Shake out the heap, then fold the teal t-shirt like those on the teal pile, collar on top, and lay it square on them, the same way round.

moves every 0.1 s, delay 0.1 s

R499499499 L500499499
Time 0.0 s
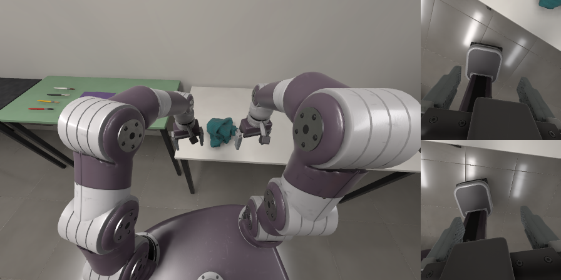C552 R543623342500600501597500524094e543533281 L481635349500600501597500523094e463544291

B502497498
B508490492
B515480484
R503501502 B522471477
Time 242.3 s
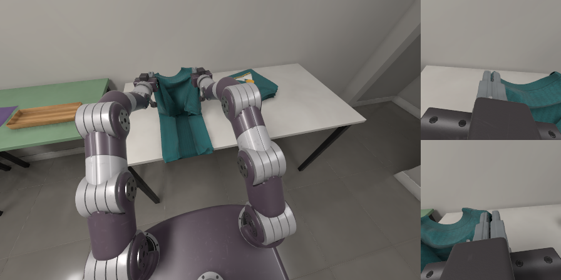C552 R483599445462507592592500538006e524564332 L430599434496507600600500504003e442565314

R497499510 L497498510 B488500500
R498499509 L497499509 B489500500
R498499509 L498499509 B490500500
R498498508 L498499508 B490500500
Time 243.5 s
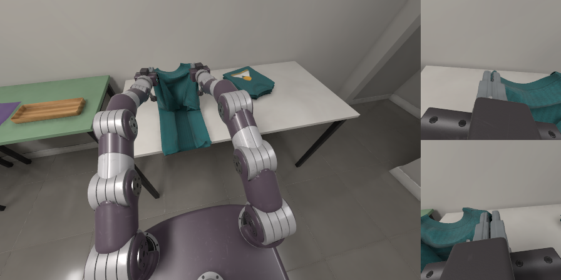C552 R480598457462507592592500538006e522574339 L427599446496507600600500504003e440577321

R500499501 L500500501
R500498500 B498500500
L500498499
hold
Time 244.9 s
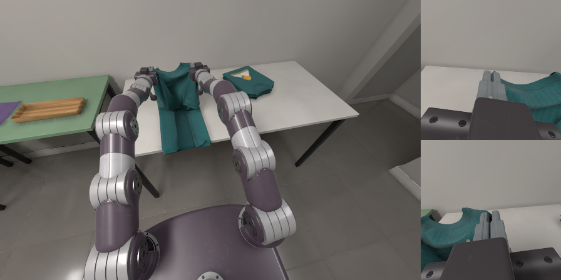C552 R480599458462507592592500538006e522576340 L427599447496507600600500504003e440578322

R503509481502501501500 L504510481502498500500
R504513477502502501500 L505512476502498500500
R504515476502502501500 L505514475502498501500
R504516476502501501500 L505515476502498501500
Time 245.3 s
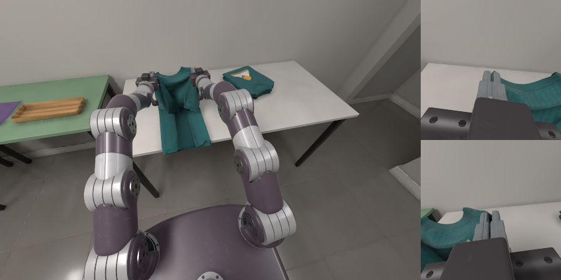C552 R481603451463505593593500537006e522571337 L428603440493505600600500507003e441572319

R505516476502501501500 L505517476502498500500
R505516476502501500500 L504517476502498500500
R505516476502501500500 L504516476502498500500
R504517476502501501500 L505516476503498500500
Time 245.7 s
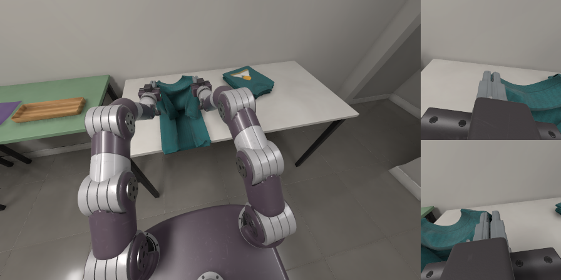C552 R483610441465502594594500535006e522568334 L430610430490502600600500510003e443568316

R504517477502501501500 L506517476
R505517477502500501500 L506517477502500501500
R505518477 L506517477
R505518477501500501500 L506518477502501500500
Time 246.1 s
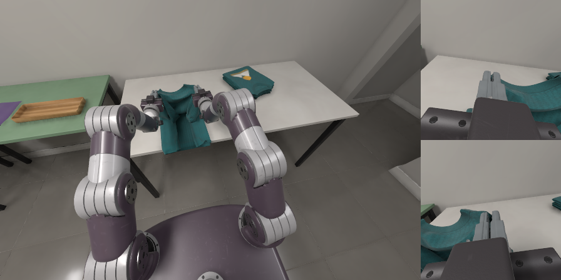C552 R485618432466499594594500534006e521568332 L432617421488499599599500512003e444568315

R505518477502500500500 L506518478
R506518478502499500500 L506519478502501500500
R506518478502499501500 L506519478
R506518478 L506518478502501500500
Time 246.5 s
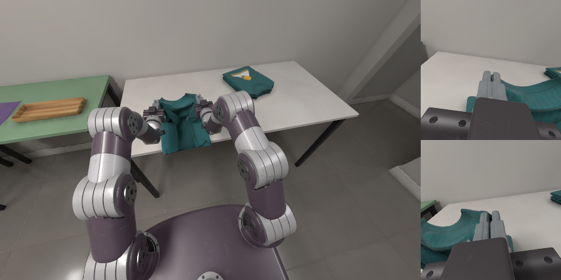C552 R487626423465497594594500535006e521570332 L435625411489497599599500511003e445569316

R506518477501500501500 L506518478
R506517478502500500500 L506518478502500500500
R506517478503499501500 L506518478503500501500
R506518478504499502500 L506517478504501501500
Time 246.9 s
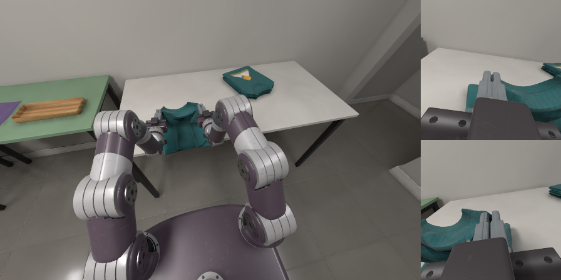C552 R490634414465495593594500535006e520574333 L437634402490495599599500510003e445573317

R506518478505500502500 L506517478505501501500
R505517478505500501500 L506517478505501500500
R505517478505499502500 L506517478505501500500
R506517477505499502500 L506517477506501501500
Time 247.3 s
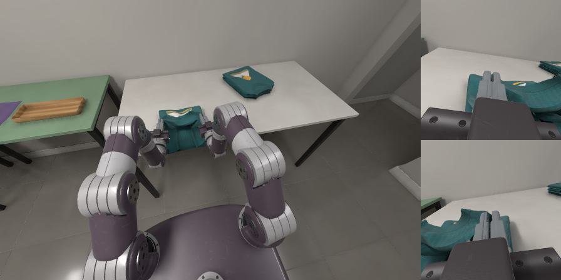C552 R492641404464489593593500536006e519582335 L439641393491489599600500509003e446581320

R506517478505500502500 L505517478506501501500
R506517478506500502500 L505517478506501500500
R505516479508499503500 L505516479508501500500
R505514480510499504500 L505514480511501501500
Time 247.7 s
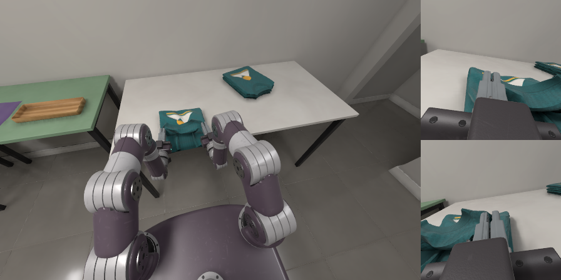C552 R494649395464481591593500537006e517592336 L442649384492481598600500508003e446592323

R505512481510499504500 L505512482511500501500
R504511483510500504500 L504511483511500501500
R504510485510500504500 L504509484511501501500
R503508486510500504500 L503508486511501501500
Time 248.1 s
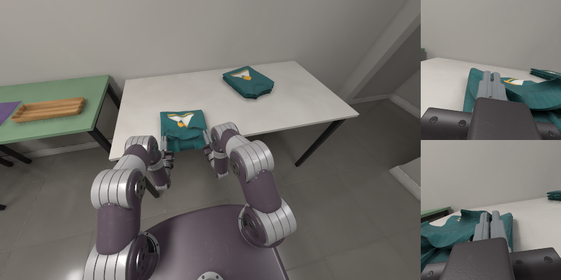C552 R496655388464466587593500538006e517606335 L443655376493467594600500507003e447606320

R503507489510499504500 L502508489511501501500
R502508492510499504500 L502508492511500501500
R502507494511500504500 L502507493511500501500
R502505494511500505500 L502505494511500501500
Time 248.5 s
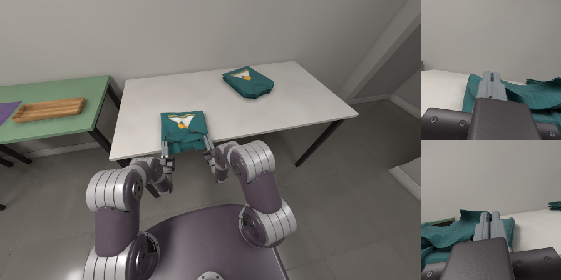C552 R497659383466452581592500538006e522620325 L444659372495451587600500506003e448620309

R502503495509500504500 L501503495510501500500
R501501496506500503500 L501501496507501500500
R501500498504500502500e504513489 L500500497504500500500e500514488
hold
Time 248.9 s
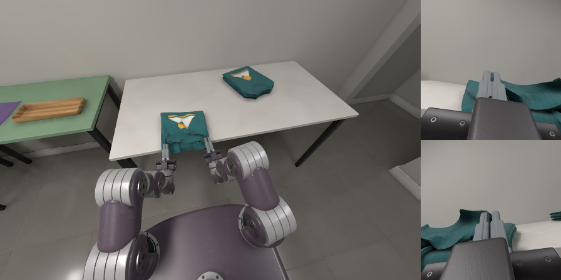C552 R498661382469440574592500538006e524631318 L445661370495440580600500506003e449631302

R500499499
hold
hold
hold
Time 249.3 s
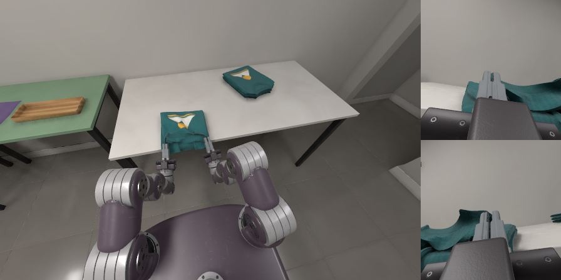C552 R498660382470438573592500538006e525632317 L445660370495439579600500506003e449631300

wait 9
R501498500498500499500 L500498500498500500500
R502496502495501497500 L498497501495500500500
R503494504491501496500 L496494502491499500500
R503492505489501496500 L495492504488499500500
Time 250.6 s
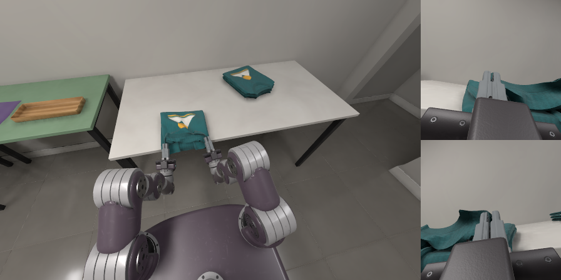C552 R498659382469441575593500538006e525630316 L444659370495442581600500506003e449629299

R503489507488501495500 L494489505487499500500
R502487509488502495500 L494488507487499499500
R501484513488502495500 L493485512487498499500
R500482518487501496500 L492482516487498499500
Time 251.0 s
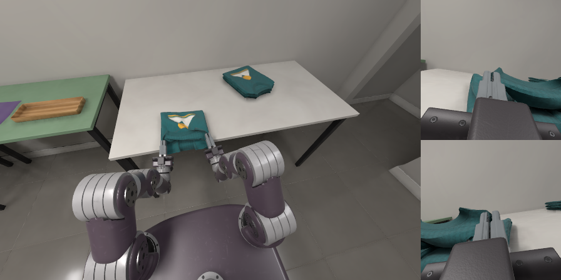C552 R499656385467457584593500536006e526616316 L442656373493457590600500507003e448616298

R499481521488501496500 L491480519488498499500
R498480522489502496500e502480500 L491480521488498499500e495456521
R497479523490502496500 L491479522490499499500
R496478524490501496500 L491478523491499499500
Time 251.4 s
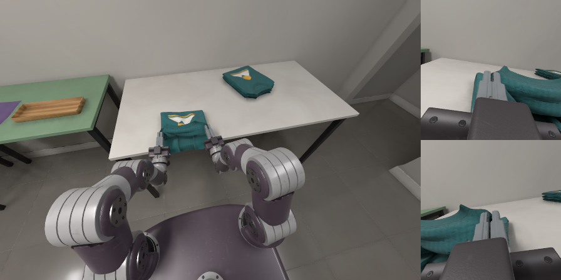C552 R499648394467473590594500535006e527601316 L438648381490474596599500510003e446600300

R496477523493501497500 L492478522493499499500
R496476522495501499500 L494477521495499500500
R496477523496501499500 L494477521496499500500
R495477523496501499500 L493477522495499499500
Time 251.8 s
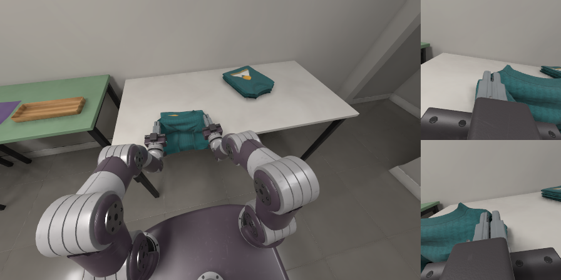C552 R497639404467485593594500533006e528590315 L435639391489484598599500511003e445588302

R495477522496501499500 L493478522495499499500
R495477522496500498500 L494477522496499500500
R495477523496500498500 L494477522496499500500
R495477523496501499500 L494478522496499500500
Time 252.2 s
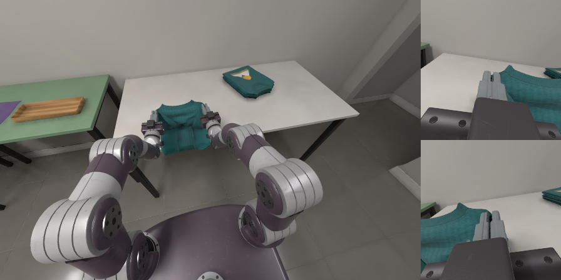C552 R495630414467491594594500533006e528584316 L432630401488490599599500512003e445581302

R495478523497501499500 L493478523496499500500
R495478523497501499500 L493478523496499499500
R495478523 L494478523
R494478523498500499500 L494478523498499500500
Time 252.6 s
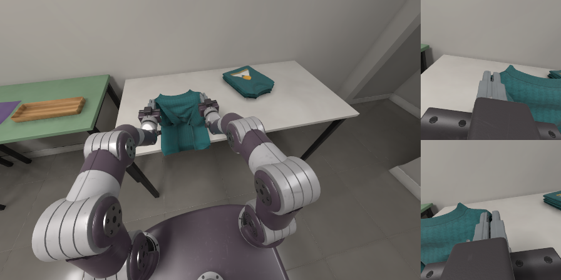C552 R492621425468496595595500532006e528580318 L429620411487496599599500513003e444576303

R494478524498500499500 L493478523
R494478524 L493478524499499500500
R494479524499501500500 L494479524498499500500
R494479524499501499500 L494479524
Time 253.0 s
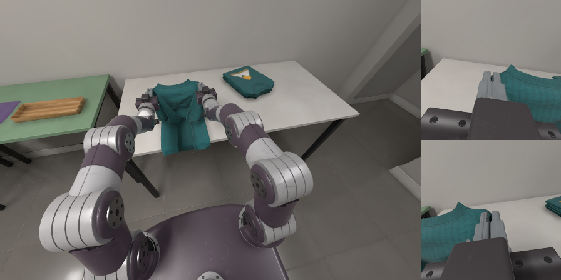C552 R490612435468499595595500532006e527578323 L427612421486498599599500514003e443575306

R494479524498500499500 L494479524499500500500
R494479524 L494479524499500500500
R494479524499500500500 L494479524498499500500
R494481523499501500500 L495480523
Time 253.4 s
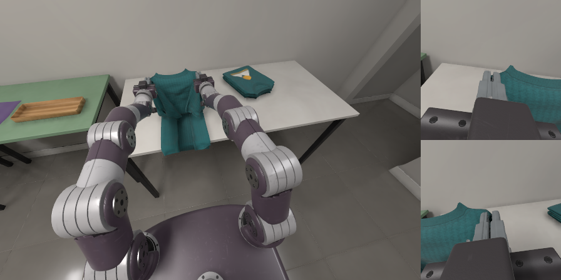C552 R487603446469502595595500531006e525579329 L424603432485501599599501515003e442576311

R495484519 L496484519499500500500
R496488514 L497489514
R498493507500500500500 L498493506
L500497501500499500500
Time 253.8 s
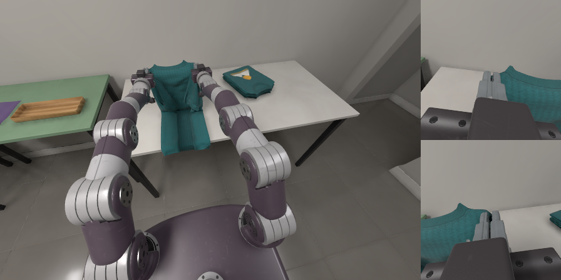C552 R484597455469503595595500531006e523582334 L422597441485503599599501515003e441580316

R501498498
L500499498500500500500
hold
hold
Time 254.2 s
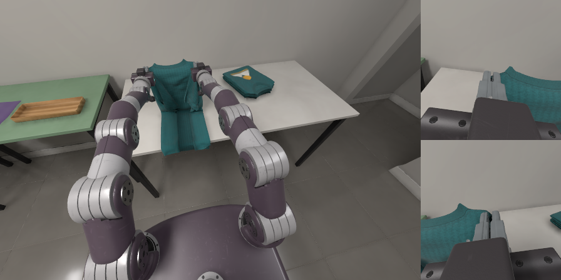C552 R484596455469503595595500531006e523582335 L422596441484503599599501516003e441580317

hold
hold
hold
hold
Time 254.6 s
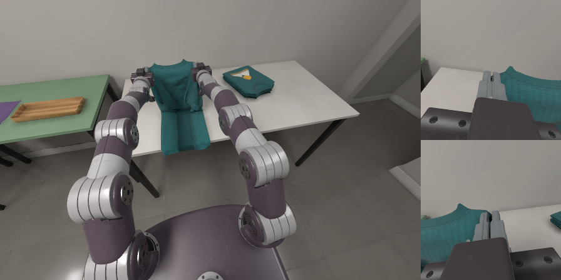C552 R484596455469503595595500531006e523582335 L422596441485503599599501515003e441580317

hold
hold
hold
hold
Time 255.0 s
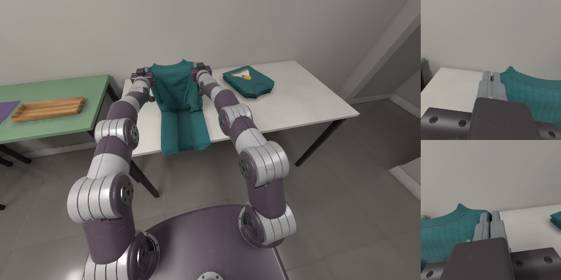C552 R484596455469503595595500531006e523582335 L422596441485503599599501515003e441580317

hold
hold
hold
hold
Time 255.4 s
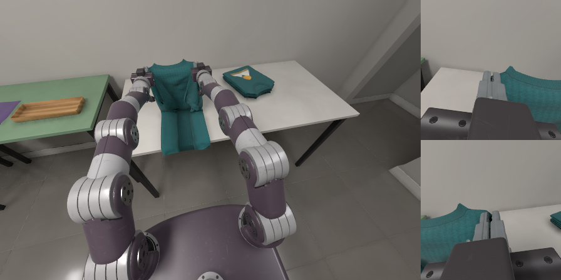C552 R484596455469503595595500531006e523582335 L422596441485503599599501515003e441580317

R501501504 L500501502
R500504510 L500505505
R500511515 L499512507
R501515515500501499500 L499516507500500499500
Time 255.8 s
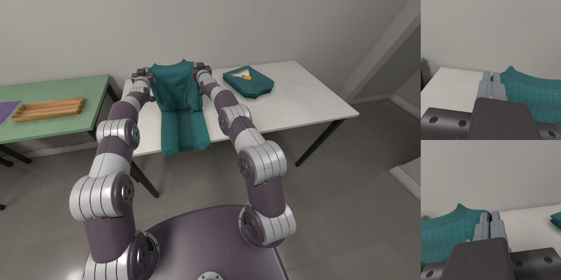C552 R484597458469503595595500531006e523585337 L422597443485503599599501515003e441582318

R503518503 L501519498
R504519489 L503519488
R505516480 L505517479
R505515477 L505516476
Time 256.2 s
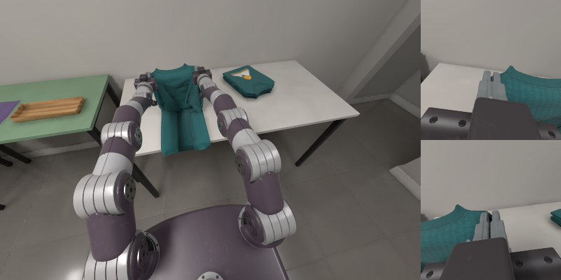C552 R485605459470504595595499530006e523590338 L422605442485503599599500515003e441585318

R506515476 L505515476
R506515476 L505514477
R506514476 L505514476
R506514476500499500500 L505514476
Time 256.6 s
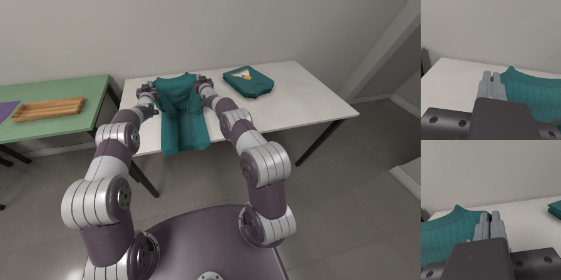C552 R487612450470504595595499530006e524586333 L424612433485503599599500515003e442581313

R505514476 L505514476
R505515477 L505515477500501501500
R505515477 L505516477
R505516478 L504516478
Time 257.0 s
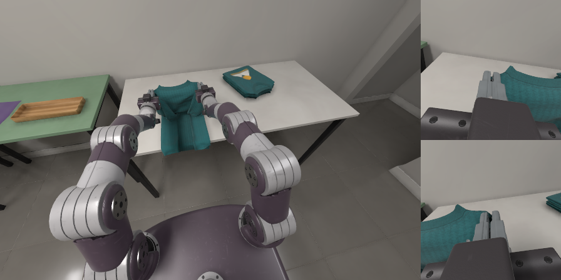C552 R489618441469504595595499531006e525583328 L426619424485503599599500515003e443579309

R506516478 L505515478
R506516478 L505516478
R505516478 L505516478500500500500
R505517478 L504516478
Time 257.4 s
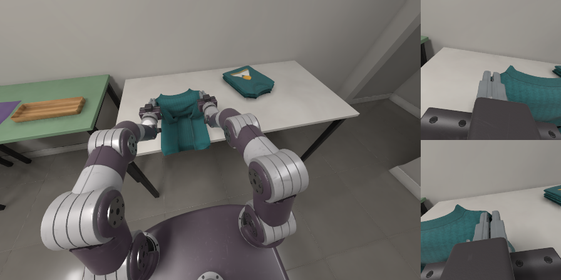C552 R491626432469504595595499531006e527582323 L428626415486503599599500514003e444578306

R505516478500499500500 L504517478
R505515478 L505517478
R506516478 L505516478
R506516477 L505516477501501500500
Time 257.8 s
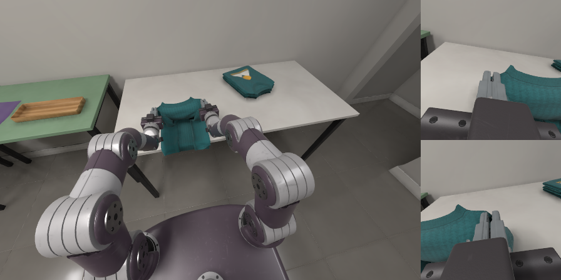C552 R493633423468504595595499532006e527583320 L430633406486504599599500514003e444579303

R505515477502500501500 L505515477502501500500
R505515478503500501500 L505514477503500500500
R505515478503499501500 L505515478503500501500
R506514477503499501500e499505503 L505515478504500501500
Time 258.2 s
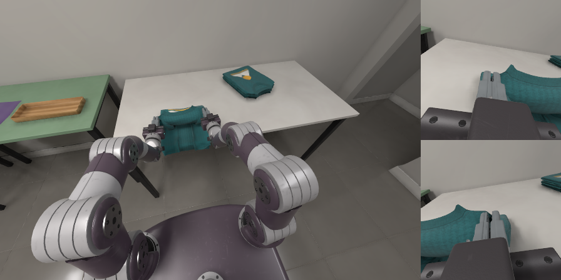C552 R496640413468502595595499532006e528585318 L433640396487501599599499513003e445582302

R506514477504500502500e497505506 L505515477504501501500
R505514478504500501500e496509507 L505514477504501501500
R505515477504500501500 L505515477504500501500
R505513478505499502500 L505513478506500501500
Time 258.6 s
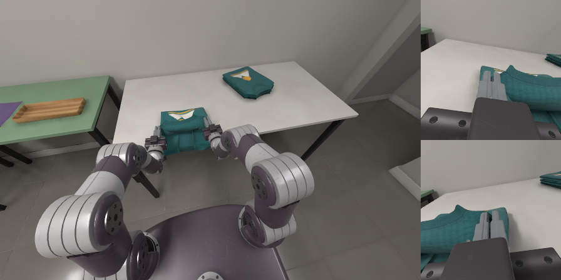C552 R498648404467497594594500533006e527589319 L435649387488496599599500512003e445588302

R506512479508499503500e497520508 L504512479508500501500
R505510481511500504500 L504510481510500501500
R504509482512500504500 L504509482512500501500
R504508483512500504500 L504507482513501501500
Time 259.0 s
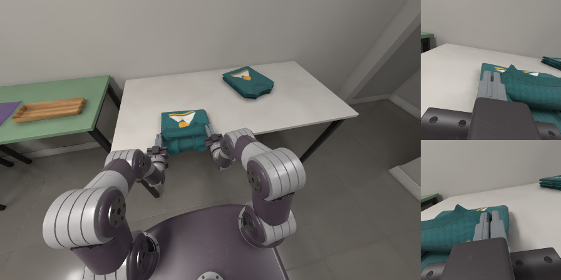C552 R500653395466486593594500534006e526596321 L437653379488486598599500512003e446596302

R505508483511500504500 L503508483512501502500
R504507484511499504500 L503508485512500502500
R504507486511499504500 L503507486512500502500
R503507488511500504500 L502507487512500501500
